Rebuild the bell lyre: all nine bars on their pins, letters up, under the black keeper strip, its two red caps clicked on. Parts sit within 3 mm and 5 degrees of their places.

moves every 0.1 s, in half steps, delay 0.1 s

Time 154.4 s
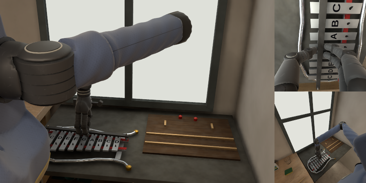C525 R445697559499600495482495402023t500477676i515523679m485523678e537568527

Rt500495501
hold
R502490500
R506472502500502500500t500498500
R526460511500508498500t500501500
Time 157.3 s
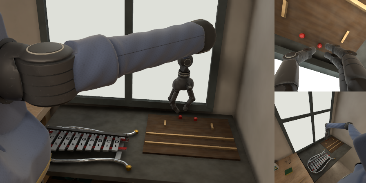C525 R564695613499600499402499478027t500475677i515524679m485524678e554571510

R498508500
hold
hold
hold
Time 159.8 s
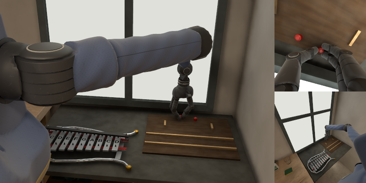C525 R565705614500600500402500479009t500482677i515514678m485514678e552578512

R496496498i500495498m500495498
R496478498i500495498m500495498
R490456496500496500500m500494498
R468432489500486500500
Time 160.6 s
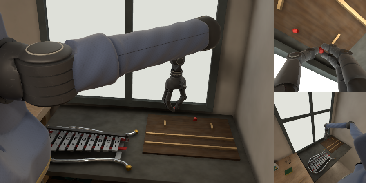C525 R551691609501600501410501457007t500485676i515513678m485514678e557567506

R379492465498444500500
R382496463498444502500
R381492465498444502500
R382494463498444502500e487488515
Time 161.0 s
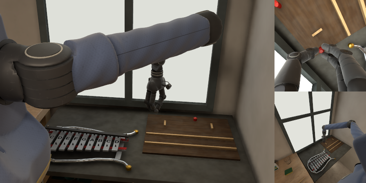C525 R527690602501600500434501425007t500485676i515513678m485514678e558563505

R380494463500444502500e479488525
R379496465500444500500e477490527
R379498465500446500500e473494531
R381496465498444502500e471496533
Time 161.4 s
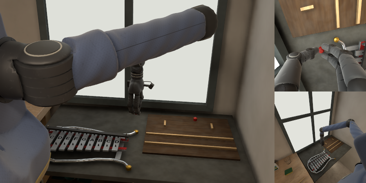C525 R502689595501600501469501405007t500485676i515513678m485514678e554559509

R382492463498444502500e466490535
R382494463498444502500e462492538
R382496463500446500500e460494540
R381494465500446500500e454490544
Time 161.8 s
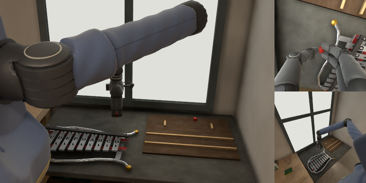C525 R477689587501600500510500401007t500485676i515513678m485514678e547557517

R380496463498444502500e444494550
R381496465498444502500e444496548
R382496463500444502500e440496547
R384496463500446500500e434494549
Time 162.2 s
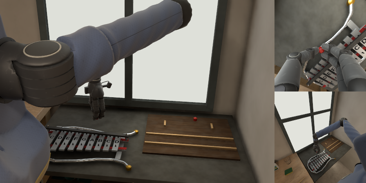C525 R452689580500600500549500413007t500485676i515513678m485514678e535554527

R384494463500446500500e430494549
R381494465500444500500e420496550
R381494465498444500500e420498548
R382496463498446502500e414500546
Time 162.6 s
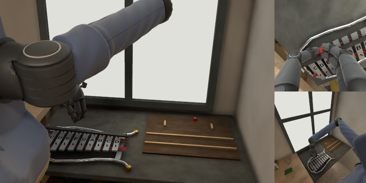C525 R428688572501600501580500439007t500485676i515513678m485514678e519552538

R385496465500448502500e412496542
R401498470500454502500
R417500474500462500500
R441506479500472500500
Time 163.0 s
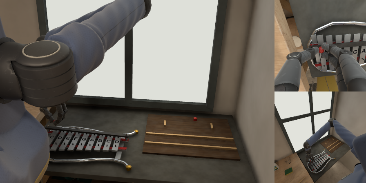C525 R406688566500600500596500471007t500485676i515513678m485514678e500551547

R463508486500482502500
R484506493500492502500
R494500498
hold
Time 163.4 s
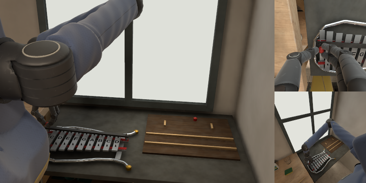C525 R399690564500600500598500483007t500485676i515513678m485514678e493552550

hold
hold
R496500506
R495504514
R493504518
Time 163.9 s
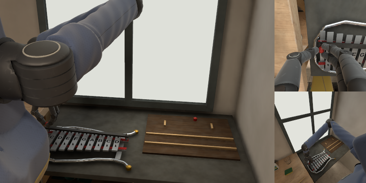C525 R399690565500600500598500482007t500485676i515513678m485514678e493552550

R493502514
R496500508
hold
hold
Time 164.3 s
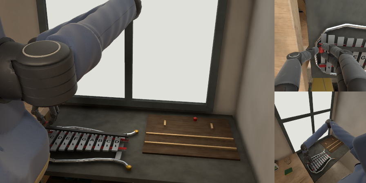C525 R398691567500600500598500483007t500485676i515513678m485514678e491553551

hold
R498500498
R498504498
R498508498
R498508498
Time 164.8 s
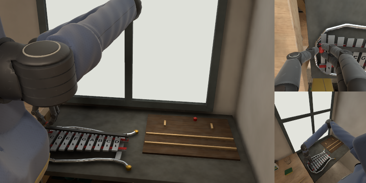C525 R398691567500600500598500482007t500485676i515513678m485514678e491553551

R498508498
R496508498
R496508498
R498498498
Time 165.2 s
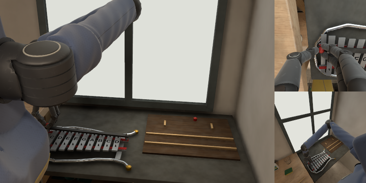C525 R398693568500600500598500482006t500485676i515513678m485514678e491555551

hold
hold
hold
Rm500493497
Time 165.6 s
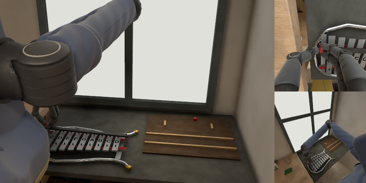C525 R398693568500600500598500482006t500485676i515513678m485514678e491555551

hold
Rt500505498m500494497
Rt500502499i500498499m500498499
Rt500499500i500501500m500501500
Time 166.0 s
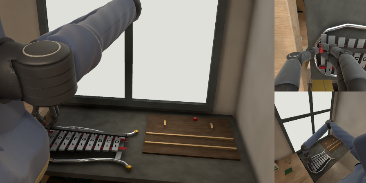C525 R398693567500600500598500482006t500485676i515513678m485513678e491555551

Rt500498500i500502500m500502500
Rt500497500i500503500m500503500
hold
Rt500499500i500502500m500502500
R498490498i500502500m500502501
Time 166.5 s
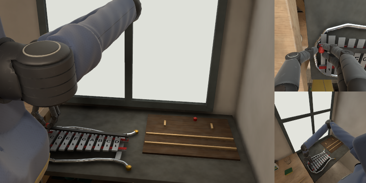C525 R398693567500600500598500482013t500481676i515516678m485516678e491555551

R498482498i500501500m500501500
R498478498i500501500m500501500
R498482498
R498488500
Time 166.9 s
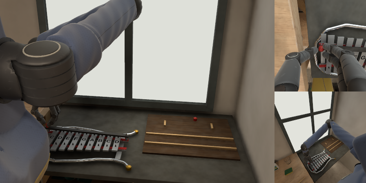C525 R398690567500600500598500482014t500481676i515517678m485518678e492553551

Rt500499500
hold
hold
Rt500502500i500498500m500498500
Rt500505500i500496500m500495500
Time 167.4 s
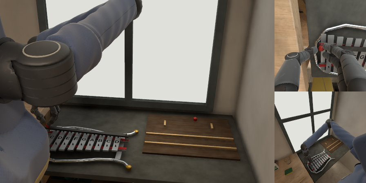C525 R398689567500600500598500482015t500480676i515517678m485518678e492552550

hold
Rt500505500i500496500m500495500
Rt500505500i500496500m500495500
Rt500505500i500496500m500495500
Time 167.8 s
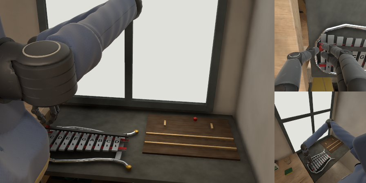C525 R398689567500600500598500482005t500486676i515513678m485513678e492552550

R498500498t500505500i500496500m500495500
R498504498i500495500m500496500
R498510498t500503499i500497499m500497499
R496512498t500505498i500496498m500496498
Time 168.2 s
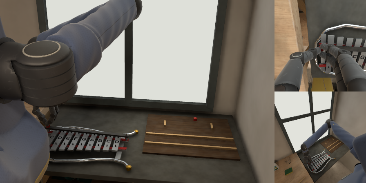C525 R398690567500600500598500482000t500491676i515509678m485508678e492553550

R498514498t500504498i500497498m500497498
R498516498
R498516498
R500516498
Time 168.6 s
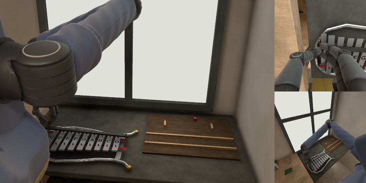C525 R398691567500600500598500482000t500492675i515510678m485508677e491554551

R500516498
R500518498
hold
R498520498
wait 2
R500514498t500501500i500497499m500497500
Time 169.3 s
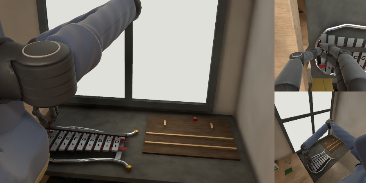C525 R398691567500600500598500482000t500493675i515510677m485509677e491554551

R500506498t500496501i500502500m500502500
R500494498t500488502i500508501m500509501
R500480498t500485502i500511501m500513501
R506460498500502500500t500486501i500511500m500513501
R516450499500508500500t500493500i500506500
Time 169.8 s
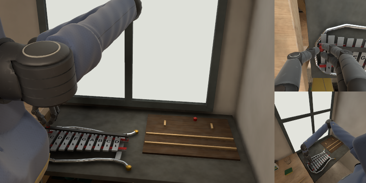C525 R398690568500600500598500482010t500483676i515516678m485515678e492553551

R550456508500526498500t500498500m500503500
R583470516500542498500
R607486523500552500500m500499500e598496456
R617498525500558500500
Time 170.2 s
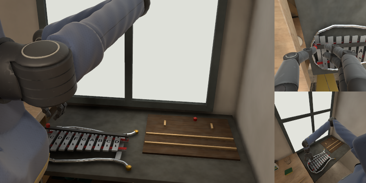C525 R408681570501600500594500466023t500477677i515522678m485522678e502548546

R619504525500558500500
R617504525500558498500
R615504523500558498500e584512448
R615504523500558498500
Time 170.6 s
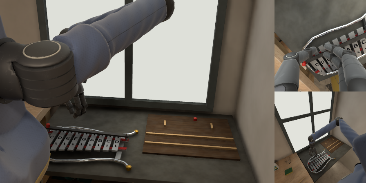C525 R434682575500600500572500430022t500477677i515522678m485521678e523550535

R619502525500558498500
R619504525500558500500
R619504523502558500500e565514445
R617504523502558498500
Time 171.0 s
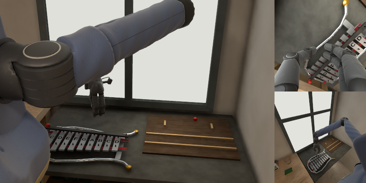C525 R459683581500600499536500407022t500477677i515522678m485521678e539553523

R617502525500558498500
R617504523500558498500
R617504523500558498500
R617504523500558498500e536518462
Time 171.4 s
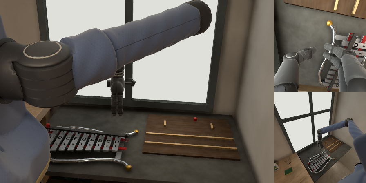C525 R484684586500600500494500400022t500477677i515522678m485521678e551556512

R617504525500558498500e534514461
R617502525502558498500e527512467
R617504523502558498500
R617502523502558498500
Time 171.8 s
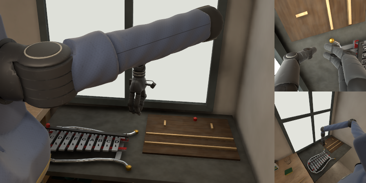C525 R510686592500600499453499412022t500477677i515522678m485521678e558559504

R619504523500558498500
R617502525500558498500
R615502525502558498500e504518496
R615502523502558498500e500518502
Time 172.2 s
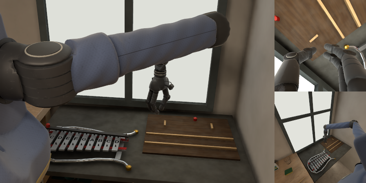C525 R535687597500600499420499440022t500477677i515522678m485521678e562563499

R617502523502558498500e496520508
R617504523500556498500
R617504523500556498500
R609506523502556498500
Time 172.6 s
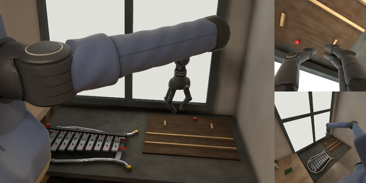C525 R561689602499600499402499478022t500477677i515522678m485521678e562566500

R595516520502548496500
R573524515502536496500
R542530508500522498500
R518528503500510498500
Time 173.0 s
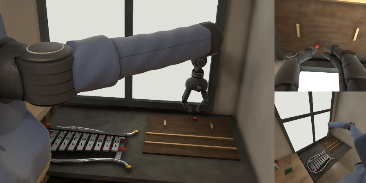C525 R581693607500600500401500513022t500477677i515522678m485521678e558573505

R502516500
R496502500502500498500
hold
hold
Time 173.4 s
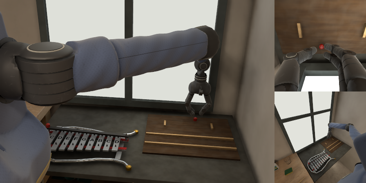C525 R584697608500600500402500518022t500477677i515522678m485521678e557576507

hold
hold
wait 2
R496494496
hold
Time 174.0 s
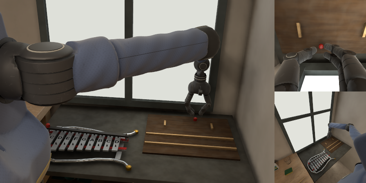C525 R584697608500600500402500517022t500477677i515522678m485521678e557576506

hold
hold
R498512498
R498526500
R496530500
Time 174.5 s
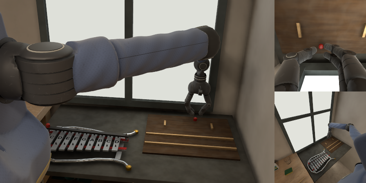C525 R584698608500600500402500517022t500477677i515522678m485521678e557576507

R496524500
R498520496
R498518496e485516519
hold
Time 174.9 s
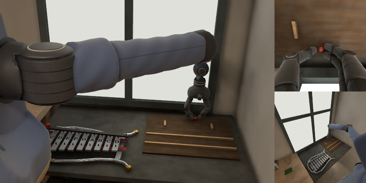C525 R584704608500600500402500517022t500477677i515522678m485521678e556580508

R498500498
hold
hold
Rt500505500i500495500m500495500
hold
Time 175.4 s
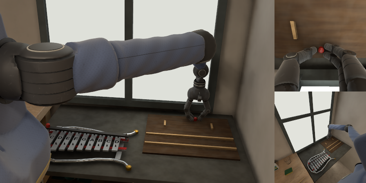C525 R584706608500600500402500517022t500477676i515522678m485521678e555580509

Rm500495500
Rt500505500i500495500m500495500
Rt500505500i500495500m500495500
Rt500505500m500495500
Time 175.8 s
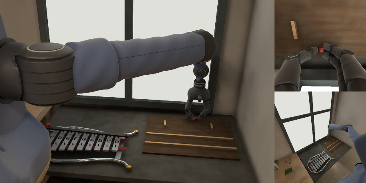C525 R584705608501600500402501517013t500481677i515517678m485516678e555580509

Rt500500499i500499500m500495500
Rt500503499i500498499m500498499
Rt500506498i500496498m500497498
Rt500509497i500494498m500496498
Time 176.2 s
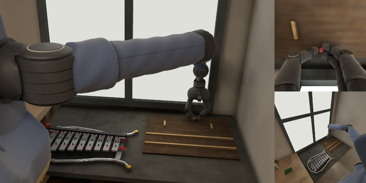C525 R584705608500600500402500517009t500482677i515514678m485512678e555580509

R496488496
R494468496m500495498
R482444489i500494498
R461426476
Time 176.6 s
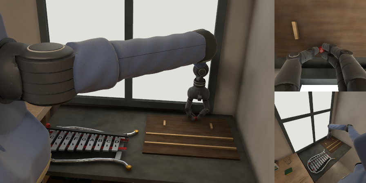C525 R584703608500600500402500517007t500485676i515514678m485512678e556579508

R436430461
R414450448
R399474439
R393488437
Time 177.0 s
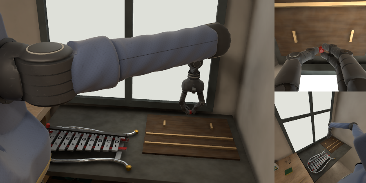C525 R572691601501600501402501517006t500485676i515514678m485512678e565571496

R395496437
R395496437
R393496439e513494479
R393496437
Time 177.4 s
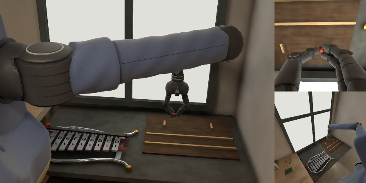C525 R551689588501600501402501517006t500485676i515514678m485512678e571571486

R393494437
R393496437
R393496437e496474504
R395498437
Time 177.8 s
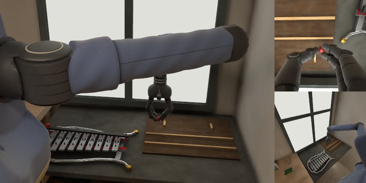C525 R529688575501600501402501517006t500485676i515514678m485512678e573570482

R395494439
R395496437
R402496444e489502520
R416498452
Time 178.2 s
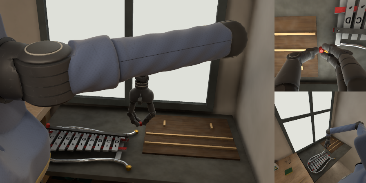C525 R507688562501600501402501518006t500485676i515514678m485512678e572567484

R436502463
R457508474
R475508485
hold
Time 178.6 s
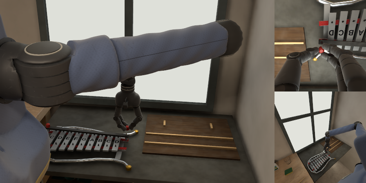C525 R494689555501600500402501517006t500485676i515514678m485512678e569567488

R496498496
Ri500493497
hold
hold
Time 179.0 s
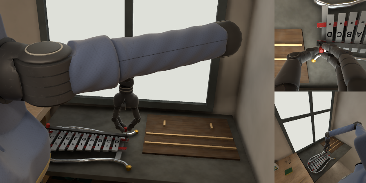C525 R492689554500600500402500517006t500485676i515514678m485512678e569567489

R500500492
R503504486
R505504482
R503502484
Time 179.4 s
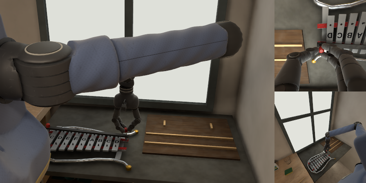C525 R493690553500600500402500517006t500485676i515514678m485512678e570568488

R500500490
hold
hold
hold
hold
